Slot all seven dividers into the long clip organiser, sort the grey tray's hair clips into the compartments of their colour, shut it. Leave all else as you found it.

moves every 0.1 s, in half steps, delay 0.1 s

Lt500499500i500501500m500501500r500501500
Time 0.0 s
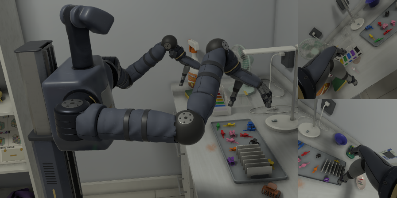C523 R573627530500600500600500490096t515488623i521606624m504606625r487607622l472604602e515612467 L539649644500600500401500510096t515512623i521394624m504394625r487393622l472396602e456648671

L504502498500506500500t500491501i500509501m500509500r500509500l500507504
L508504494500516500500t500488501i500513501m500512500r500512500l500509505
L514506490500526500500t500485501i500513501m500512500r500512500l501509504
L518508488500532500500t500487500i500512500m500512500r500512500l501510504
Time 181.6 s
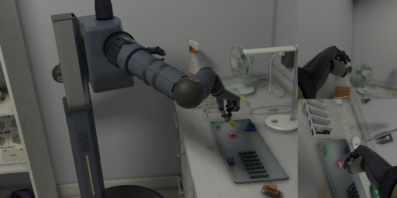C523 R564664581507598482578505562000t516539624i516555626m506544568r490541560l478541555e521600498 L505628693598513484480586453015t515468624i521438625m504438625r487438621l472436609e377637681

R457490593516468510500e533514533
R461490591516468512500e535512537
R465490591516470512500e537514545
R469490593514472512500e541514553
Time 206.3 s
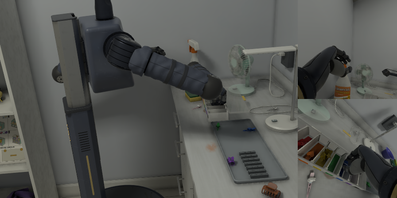C523 R565677636500600500600500498004t515533625i515561626m506544571r490541563l478540557e544620556 L505628693598513484480586453015t515468624i521438625m504438625r487438621l472436609e377638681

R500490500t500497500i500503500
R500482500t500496500i499504500
R500470496t500495500i499505500m500500501r500500501l500500501
R498458484496502500500m500500502r500500502
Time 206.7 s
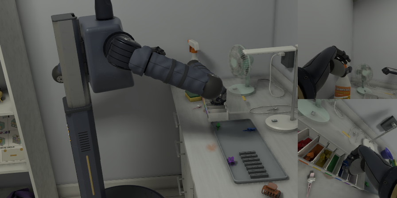C523 R565675636500600500600500498008t515530625i515563626m506544571r490541563l478540557e544619556 L505628693598513484480586453015t515468624i521438625m504438625r487438621l472436609e377638681

R495454466492502500500l500500501
R493472438486500500500i500501500m500500502r500500502l500500501e505476464
R491494414480500502500e501478448
R488504402476500502500e497480442
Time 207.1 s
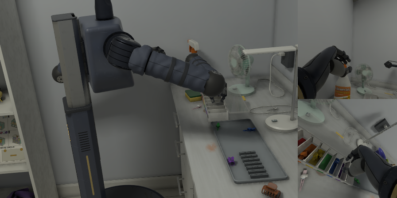C523 R564667629500600494600499497013t514527625i515566626m506544573r490541565l478540558e546615551 L505628693598513484480586452015t515468624i521438625m504438625r487438621l472436609e377637681

R488506404478502500500l501499501
R491508418480502500500
R493512434482500502500
R495520458
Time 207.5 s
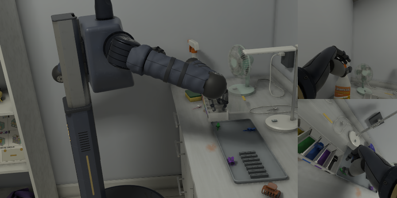C523 R562668608500598479600500496013t514527625i515566626m506544574r490541566l479539559e544612539 L505628693598513484480586453015t515468624i521438625m504438625r487438621l472436609e377637681

R498526478496500500500
R498520492
hold
hold
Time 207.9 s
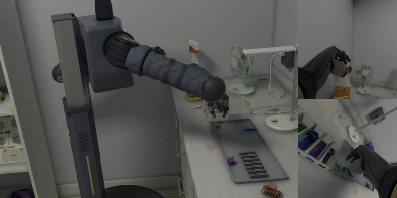C523 R561672602499597474600500497013t514527625i515566626m506544574r490541566l479539559e543613535 L505628693598513484480586453015t515468624i521438625m504438625r487438621l472436609e377637681

hold
hold
R500518504500498500500t501505499i501496499
R500534508500496500500t501512497i501489497m500500498r500500498l500500498
R498536508498496500500t501506499i501495499m500499500r500499500l500501500
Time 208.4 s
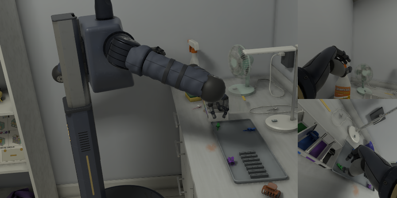C523 R561673602499597474600500497012t515528625i515565625m506544574r490541566l479539559e542614535 L505628693598513484480586453015t515468624i521438625m504438625r487438621l472436609e377637681

R498528504t501510497i501491497m500500498r500500498l500501499e500506508
R500524502500498500500t499495502i499505502m500500501r500500501l500500501
R502518500
R500512500t499492502
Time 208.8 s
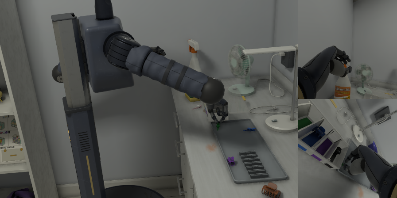C523 R561680603500596473600500499000t516537623i516557623m506544573r490540565l479540559e542616537 L505628693598513484480586453015t515468624i521438625m504438625r487438621l472436609e377637681

hold
Ri500502500
hold
Rt501505500i501497500
Ri500496500
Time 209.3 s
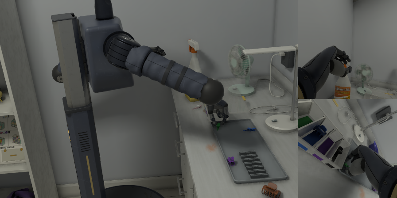C523 R561681603500596474600500499008t514530624i515563625m506544574r490540566l479539559e542617537 L505628693598513484480586453015t515468624i521438625m504438625r487438621l472436609e377637681

Rt501506500
Rt500506500i500494500
R498500498t500506500
R500494498t501507499i501494500
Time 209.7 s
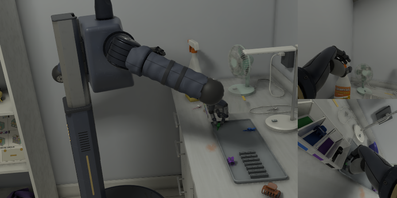C523 R561681603500596474600500499000t515536625i516559626m506544574r490540566l479539559e542617537 L505628693598513484480586453015t515468624i521438625m504438625r487438621l472436609e377637681

R500486498t501502499i501496499
R500476500t500505498i501493498m500500499r500500499l500500499
R500470500i500495498m500500497r500500497l500500498
R500468500t500506498l501500497
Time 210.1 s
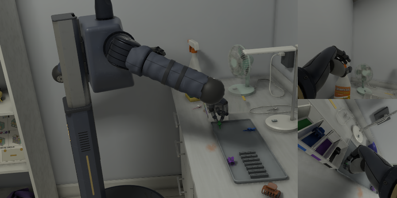C523 R561678603500596474600500500000t515538625i516556626m506544574r490540565l479539559e542616537 L505628693598513484480586453015t515468624i521438625m504438625r487438621l472436609e377637681

R500470500t501506498m500500497r500500497
R500480502i501495499m500500497r500501498l500501498
hold
hold
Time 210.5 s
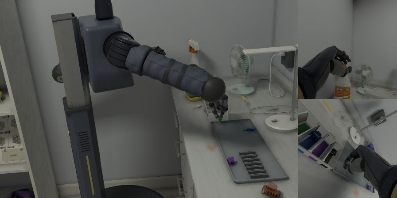C523 R561673603500596474600500499000t515539624i516556626m506544569r490541562l479540556e543614536 L505628693598513484480586453015t515468624i521438625m504438625r487438621l472436609e377637681

R500500500
R500498500
R496486508502494502500
R490476516504486502500
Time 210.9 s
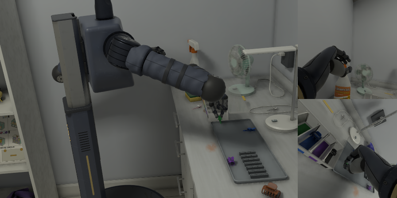C523 R561672603500596474600500500000t514539624i516556626m506544569r490541562l478540555e543614536 L505628693598513484480586453015t515468624i521438625m504438625r487438621l472436609e377637681

R486474524508478502500e506480492
R486480528510470502500
R485484532512466502500
R483486534512464504500
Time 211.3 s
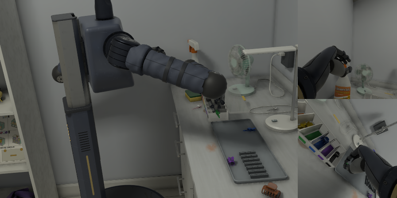C523 R558667609503598480598501518000t515539624i516556626m506544569r490541562l478540555e544610535 L505628693598513484480586453015t515468624i521438625m504438625r487438621l472436609e377637681

R483486536512464504500
R481486536510466504500t502505499m500500499r499500499
R483486536510466504500
R483486536512464504500e500484490
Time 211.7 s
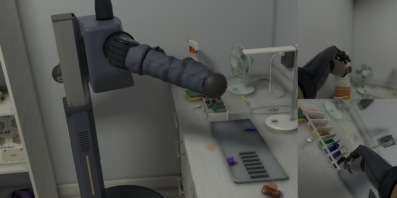C523 R554664617504599488590501543000t515538624i516556626m506544568r490541561l478540555e543609532 L505628693598513484480586453015t515468624i521438625m504438625r487438621l472436609e377637681

R483486534510464506500
R483486534508466508500
R485486536508466510500
R487486536510466510500
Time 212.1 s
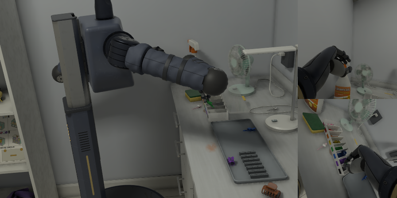C523 R550662625502600496576502565000t515538625i516556626m506544568r490541561l478540555e544606531 L505628693598513484480586453015t515468624i521438625m504438625r487438621l472436609e377637681

R493488536510464508500i501494498l501500499
R499492536508464508500t501507498m500500499r500501499
R505494534506464510500t501506498
R513496532506466510500t500505499i500496499
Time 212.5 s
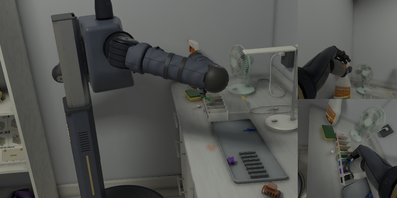C523 R549659633496600501555501583000t516539624i517555626m506544567r490541560l479540555e545603532 L505628693598513484480586453015t515468624i521438625m504438625r487438621l472436609e377637681

R518498530506466510500i500496498
R520500526504466510500m500500501e512478520
R524500524504466510500
R528500524504466512500
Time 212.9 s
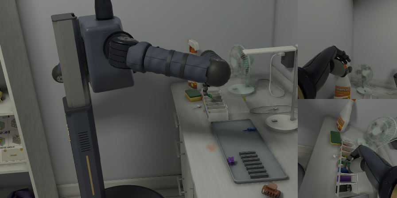C523 R553659640488599502532502595000t515539625i516555625m507544568r490541560l479540554e547599535 L505628693598513484480586453015t515468624i521438625m504438625r487438621l472436609e377637681

R530502524504466512500t501505498i501495499
R530504522504468510500t501506498i501494498m500500499
R524504518502474506500i501493498m500500498r500500499l500500499
R516502512502482504500t501507498m500500498r500501498l500501498
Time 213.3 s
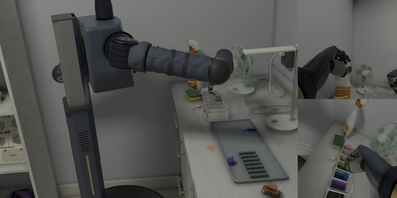C523 R559660644479598501509501600000t515540624i516554625m507544568r490541560l479540554e549601543 L505628693598513484480586453015t515468624i521438625m504438625r487438621l472436609e377637681

R508500506502490502500t500506498m500501498r500501498
Ri501495498
R500500498500502500500m500500499r500500499
Rm500500499
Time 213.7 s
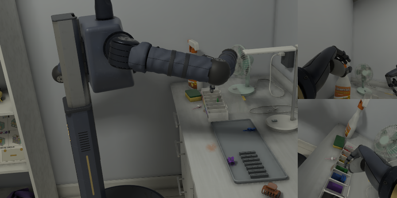C523 R560660646478597501502500600000t515542624i517553625m507545565r490542558l478541553e549603546 L505628693598513484480586453015t515468624i521438625m504438625r487438621l472436609e377637681

hold
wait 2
R488502474t500505498
R473504444t500500499i500500499m500500502r500500502l501500502
R461506421t500492500i499507500m500497505r500500504l501498503
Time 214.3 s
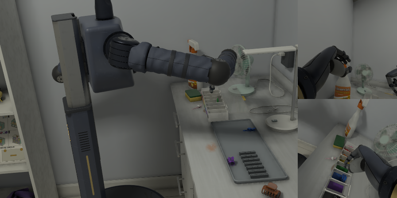C523 R559660644478597501503500600000t515542624i517553625m507545565r490542558l478541552e549603544 L505629693598513484480586452015t515468624i521438625m504438625r487438621l472436609e377637681

R457508409500498502500t500489501i499511501m500499505r500499504l501498506
R456510403t500490501i499509501r500497504e462492407
R467510409m500500502r500498504l500500504e461490415
R515508434m500500502e475496452
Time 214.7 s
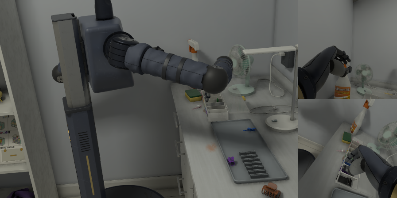C523 R551662625477597501503500600006t515532624i516562625m507543570r490540563l479539558e542602525 L505628693598513484480586453015t515468624i521438625m504438625r487438621l472436609e377637681

R569506463m500500502e496506496
R602506488m500500502r500501501e514504528
R608506500m500500502
R604504496500500502500
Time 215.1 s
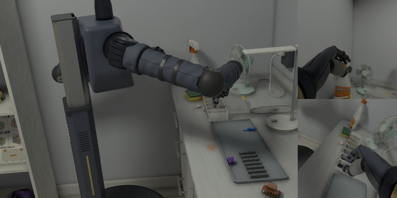C523 R561663615477597501503500600008t515530624i516564625m507543572r490540565l479539560e540602521 L505628693598513484480586453015t515468624i521438625m504438625r487438621l472436609e377637681

R594504482
R579508451
R565510423500498500500
R559512409e498496490
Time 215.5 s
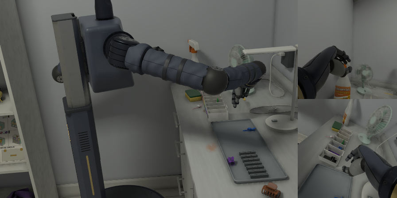C523 R582664611475597501503500600009t515530624i516564625m507543574r490540566l479539560e543604529 L505629693598513484480586453015t515468624i521438625m504438625r487438621l472436609e377637681

R555512411
R549512423498500502500
R537516439
R523524462
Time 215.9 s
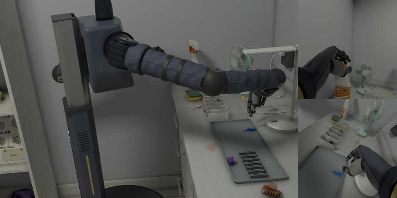C523 R593667592475597501502500600009t515530624i516564625m507543574r490540566l479539560e543605528 L505628693598513484480586453015t515468624i521438625m504438625r487438621l472436609e377637681

R512530480
R504520492
R502506498
hold
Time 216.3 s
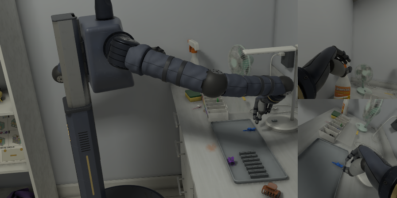C523 R597672586474597500502500600009t515530624i516564625m507543574r490540566l479539560e543607530 L505628693598513484480586453015t515468624i521438625m504438625r487438621l472436609e377637681

hold
hold
R494518498
R488534496500502500500
R488536494
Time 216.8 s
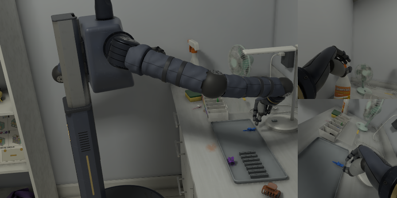C523 R596675586474597500502500600009t515530624i516564625m507543574r490540566l479539560e543608530 L505628693598513484480586453015t515468624i521438625m504438625r487438621l472436609e377637681

R494528496500502500500
R496524500
R498520502
hold
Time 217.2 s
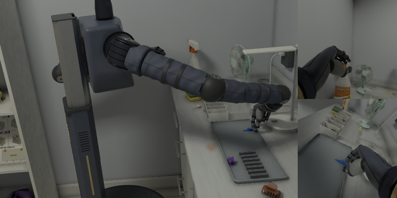C523 R595681585474597500503500600009t515530624i516564625m507543574r490540566l479539560e542611530 L505628693598513484480586453015t515468624i521438625m504438625r487438621l472436609e377637681

R500504500
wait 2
Rt500504500i500497500
R500502500t500505500i500496500
Ri500496500
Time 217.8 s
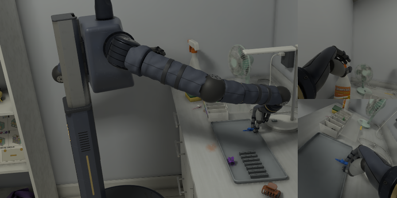C523 R595681586474597500503500600008t515530625i516563625m507543574r490540566l479539560e542612531 L505628693598513484480586453015t515468624i521438625m504438625r487438621l472436609e377637681

Rt499506500i500495500
R498494502i500495500
R498486502t499507499i500495500
R500476500
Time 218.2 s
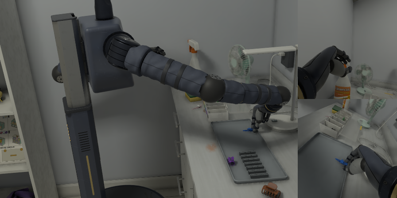C523 R594681585474597500503501600000t515535625i516557626m507543574r490540566l479539560e542611530 L505628693598513484480586453015t515468624i521438625m504438625r487438621l472436609e377637681

R500470498t501505498i501495498l500500499e502480488
R500468498t501508498i501492497m500500497r500500497l500500497
R500468500502500500500
R500480500t501505499i501496499m500500497r500500497l501500497
